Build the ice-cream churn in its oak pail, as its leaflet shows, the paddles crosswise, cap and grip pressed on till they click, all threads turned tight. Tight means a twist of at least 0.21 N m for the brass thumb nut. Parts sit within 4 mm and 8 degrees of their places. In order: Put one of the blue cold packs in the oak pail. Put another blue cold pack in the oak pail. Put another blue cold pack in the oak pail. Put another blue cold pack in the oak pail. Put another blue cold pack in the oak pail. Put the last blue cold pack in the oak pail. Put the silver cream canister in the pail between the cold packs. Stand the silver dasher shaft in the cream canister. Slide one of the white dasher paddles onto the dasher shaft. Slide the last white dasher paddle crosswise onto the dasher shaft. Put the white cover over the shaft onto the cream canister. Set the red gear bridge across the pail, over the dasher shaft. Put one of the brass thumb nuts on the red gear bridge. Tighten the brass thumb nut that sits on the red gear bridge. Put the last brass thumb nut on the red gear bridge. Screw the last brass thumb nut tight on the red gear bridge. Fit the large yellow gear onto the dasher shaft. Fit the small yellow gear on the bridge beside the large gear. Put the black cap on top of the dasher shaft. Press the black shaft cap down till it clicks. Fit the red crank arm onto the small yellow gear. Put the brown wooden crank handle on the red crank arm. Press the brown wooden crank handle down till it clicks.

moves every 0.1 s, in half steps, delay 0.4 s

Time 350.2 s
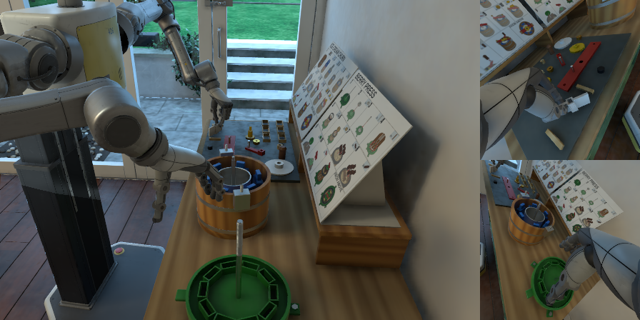C530 R480603383500600500578500563104t509490633i525612635m506613635r489613631e378552343 L484652591490598486417500556000t517458634i518442635m507453572r489456564e417544651

L517454381498520500500t501485494m500499499r500498499
L517454379500520500500t501485494
L512460404500518500500t501485495
L509472434500512500500t501485495
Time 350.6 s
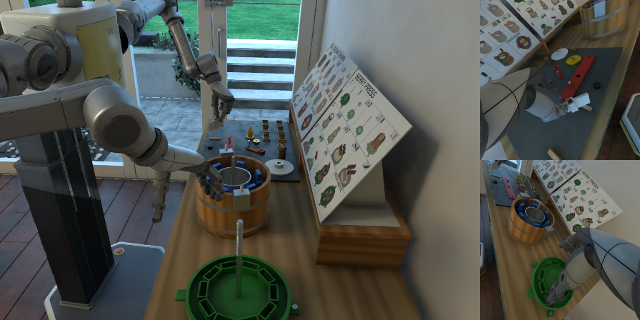C530 R480603383500600500578500563104t509490633i525612635m506613635r489613631e378552343 L486642580489599487422500562000t517459634i518442635m507453569r489455561e423538650

L508480452498508498500t501485495e538516490
L508482456498506498500t501485495e551488482
L506482456498506500500t501485494e563464474
L508478450500508500500t501485494e569460471
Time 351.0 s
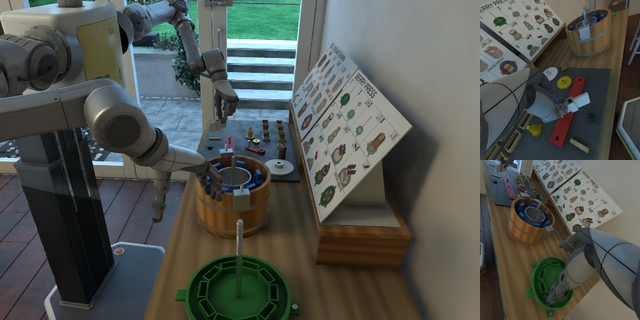C530 R480603383500600500578500563104t509490633i525612635m506613635r489613631e378552343 L490634557487598488431500573000t517458634i518442635m507452568r489453560e435548648

L511470430500512500500t501485494e584470457
L513466414500516500500t501485495e592484450
L516460397500518500500t501485495e600494440
L519454385500520500500t501485495
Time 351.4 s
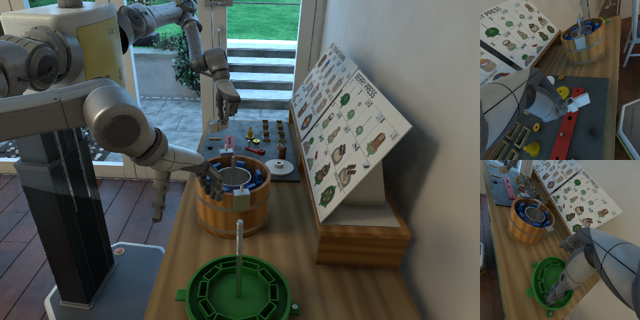C530 R480603383500600500578500563104t509490633i525612635m506613635r489613631e378552343 L492630547487598489435500576000t517459634i518442635m507452568r489453560e445546644

L521450377500522500500t501485495
L521450375498522498500t501485494
L519450373498522498500t501485494
L519450375498520500500t501485494
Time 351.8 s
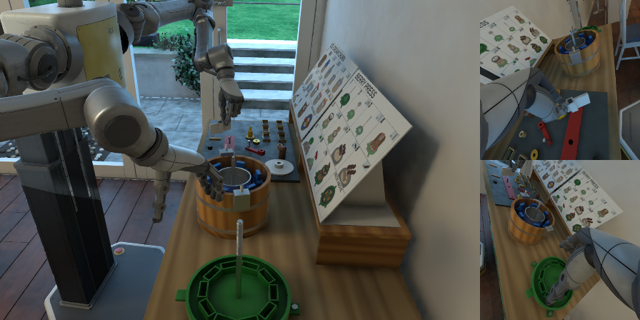C530 R480603383500600500578500563104t509490633i525612635m506613635r489613631e378552343 L495624530485598490443500582000t517459634i518442635m507452568r489453560e463542635

L519448375498520500500t501485495e575460381
L519450377498520498500t501485495e563454378
L519452377500522498500t501485495e553454374
L519450379500522498500t501485495e543462372
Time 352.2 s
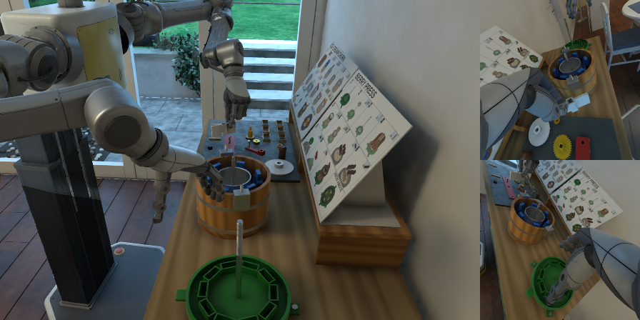C530 R480603383500600500578500563104t509490633i525612635m506613635r489613631e378552343 L499614504484598493457500590000t517459634i518442635m507452568r489453560e485540615

L518456389498518500500t501485494e531472383
L516462407498514500500t501485494e520482401
L511484432498512498500t501485494e513498426
L506510458498508498500t501485495e510512450
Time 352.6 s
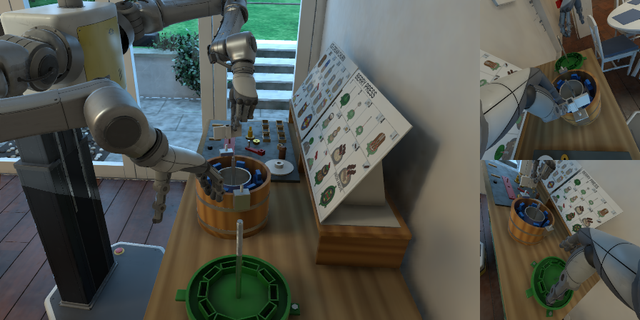C530 R480603383500600500578500563104t509490633i525612635m506613635r489613631e377552343 L503605480483598495470500595000t517459634i518442635m507452568r489453560e499531589

L503532480t501485495
L500542496t501485495
L500534502t501485495
L498516504t501485494
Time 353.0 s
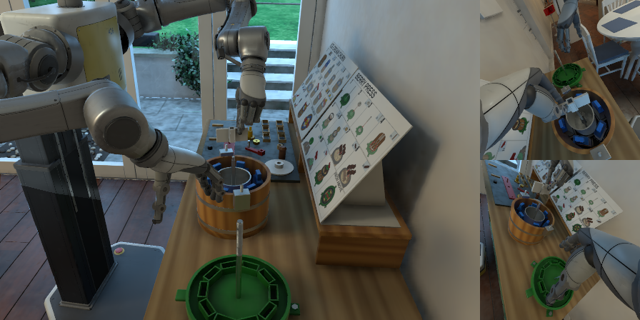C530 R480603382500600500578500563104t509490633i525612635m506613635r489613631e377552343 L507597458482598498483499598000t517459634i518442635m507452568r489453560e503526568

Lt501485494
Lt501485494
Lt501485495
Lt501485495
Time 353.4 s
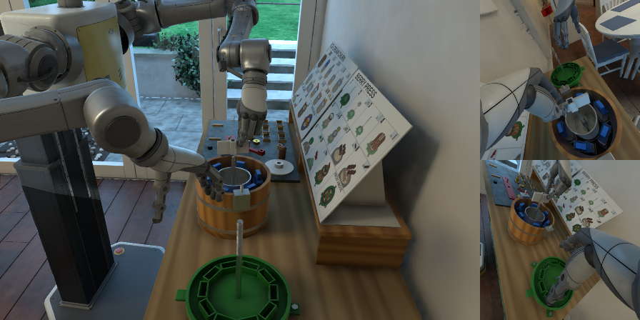C530 R480603383500600500578500563104t509490633i525612635m506613635r489613631e377552343 L508605453483598498485500599000t517459634i518442635m507452568r489453560e505531565

Lt501485495
L500498504t501485495
Lt501485494
Lt501485494
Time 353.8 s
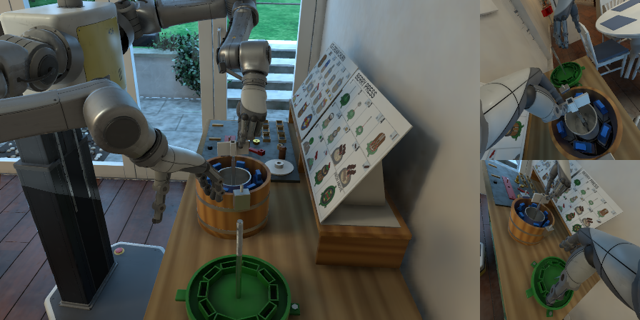C530 R480603383500600500578500563104t509490633i525612635m506613635r489613631e377552343 L508605453483598498485500599000t517459634i518442635m507452568r489453560e505531565

Lt501485494
Lt501485495
Lt501485495
L498500504496498502500t501485495
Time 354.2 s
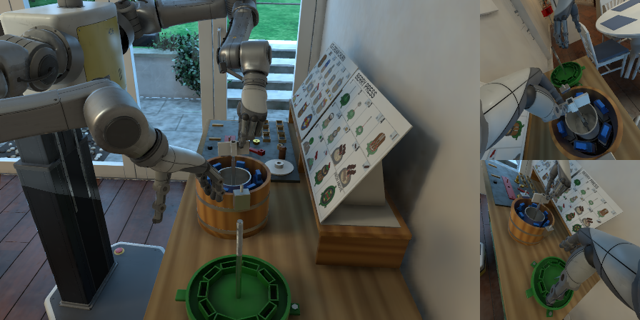C530 R480603383500600500578500563104t509490633i525612635m506613635r489613631e377552343 L508605454483598497485500599000t517459634i518442635m507452568r489453560e505531565

L498500504494496502500t501485495
L498502506492494504500t501485494
L498502506492494504500t501485494
L498504504t501485494
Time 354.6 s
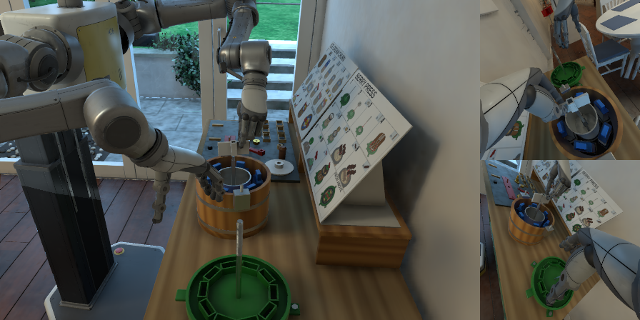C530 R480603383500600500578500563104t509490633i525612635m506613635r489613631e377552343 L508605454483598497485500599000t517459634i518442635m507452568r489453560e505531565

L498506502t501485495
L498508502t501485495
L498508502t501485495
L498506502t501485495
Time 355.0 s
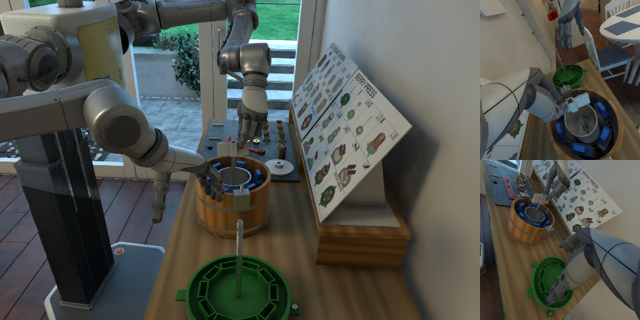C530 R480603383500600500578500563104t509490633i525612635m506613635r489613631e377552343 L508606454481598491481505598000t517459634i518442635m507452568r489453560e505534568

L498506502t501485494
L498506504t501485494
L498506504t501485494
L498506502t501485495
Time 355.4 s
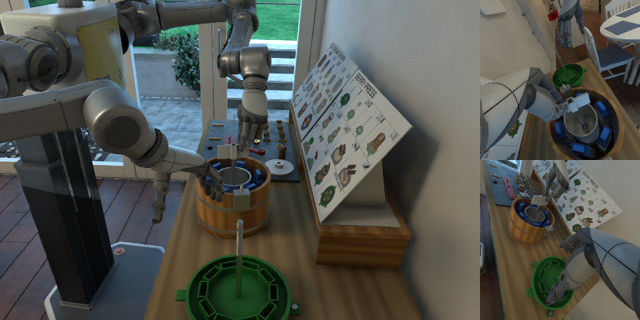C530 R480603383500600500578500563104t509490633i525612635m506613635r489613631e377552343 L508608454481598491481505598000t517459634i518442635m507452568r489453560e505536568

L498506502t501485495
L498508502t501485495
L498508502t501485495
L496506502t501485494
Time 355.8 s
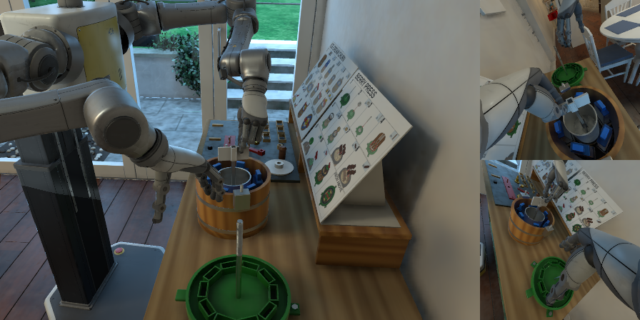C530 R480603383500600500578500563104t509490633i525612635m506613635r489613631e377552343 L508609454481598491481505598000t517459634i518442635m507452568r489453560e505537568

L496504504t501485494
L498502504t501485494
Lt501485495
Lt501485495
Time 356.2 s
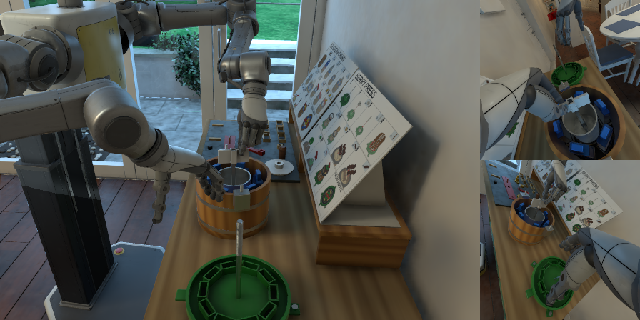C530 R480603383500600500578500563104t509490633i525612635m506613635r489613631e377552343 L508611454481598491481505598000t517459634i518442635m507452568r489453560e505539568

Lt501485495
L498502502t501485495
L496518502t501485494
L496536502t501485494
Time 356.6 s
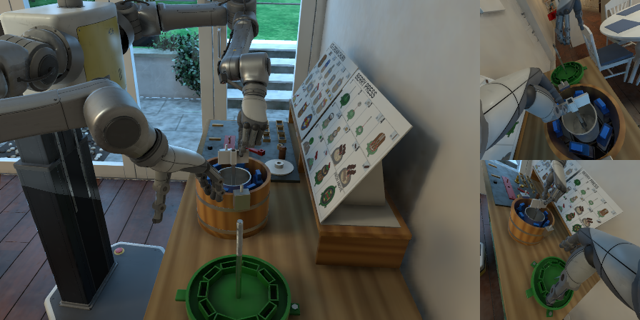C530 R480603383500600500578500563104t509490633i525612635m506613635r489613631e377552343 L508612454481598491481505598000t517459634i518442635m507452568r489453560e505539568

L498550502t501485494
L498558502t501485495e502540488
L498562502t501485495
L498560502t501485495
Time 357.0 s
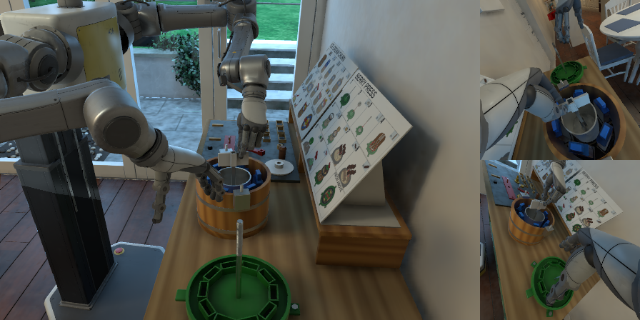C530 R480603383500600500578500563104t509490633i525612635m506613635r489613631e377552343 L508614454481598491481505598000t517459634i518442635m507452568r489453560e505540568

L496550502t501485494
L498534502t501485494
L498518502t501485494
Lt501485495
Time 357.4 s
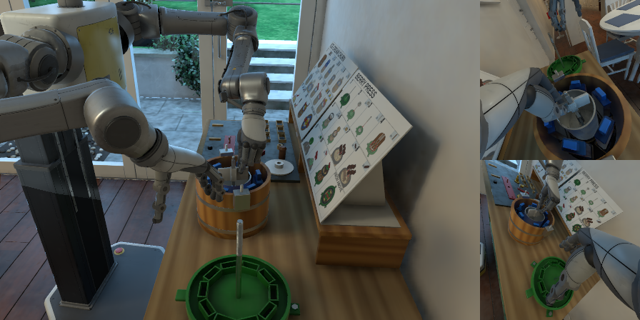C530 R480603383500600500578500563104t509490633i525612635m506613635r489613631e377552343 L508627454480598492481505598000t517459634i518442635m507452568r489453560e506549566

Lt501485495
Lt501485495
Lt501489496i502511496
Lt500497499i500503499
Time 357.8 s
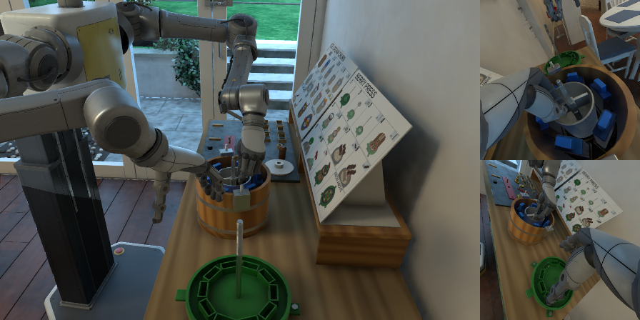C530 R480603383500600500578500563104t509490633i525612635m506613635r489613631e377552343 L508634454480598491481505598000t517459634i518442635m507452568r489453560e505555566

Lt500501500i500499500
hold
Lt500501500i500499500
hold
Lt500503500i500497500
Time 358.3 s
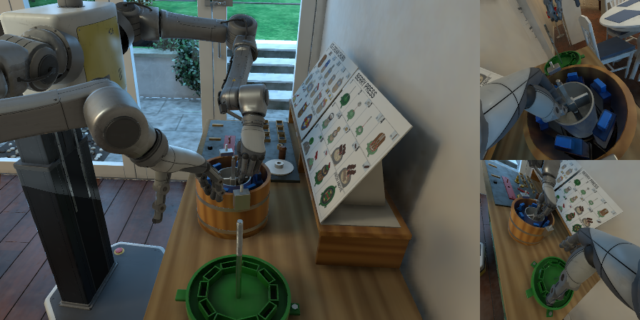C530 R480603383500600500578500563104t509490633i525612635m506613635r489613631e377552343 L508634454481598491481505598000t517459634i518442635m507452568r489453560e505556566

Lt500503499
Lt500502500m500500501
Li499497500m500500502r500502505
Lt500501501m500501507
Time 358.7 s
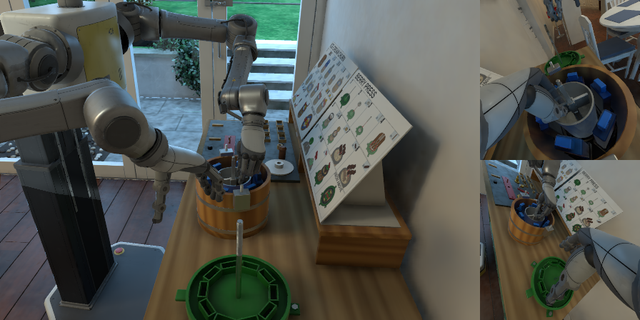C530 R480603383500600500578500563104t509490633i525612635m506613635r489613631e377552343 L508634454481598491481505598000t517461634i517440636m507452568r489453560e505556566

Li499498500m500501505r500501506
Lm499501508r500501506
Li500499500m499500506r500501505
L498490502r500502504
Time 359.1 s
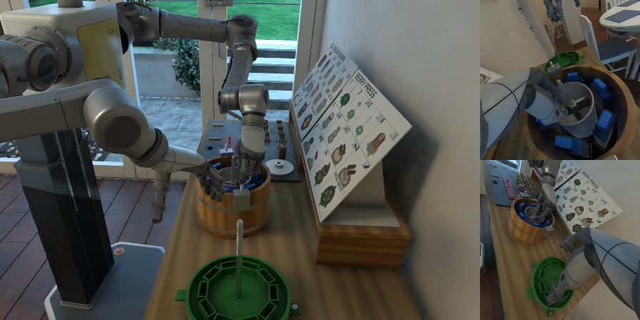C530 R480603383500600500578500563104t509490633i525612635m506613635r489613631e377552343 L508634454481598491481505598003t516464634i517437635m507452569r489453561e505556566

L498466502
L498436502t500502500i500498500m500500501
Re504500498 L498406504t499505500i499495500m500500501r500500501e502424502
L498390506t498508500i499492500e498408506
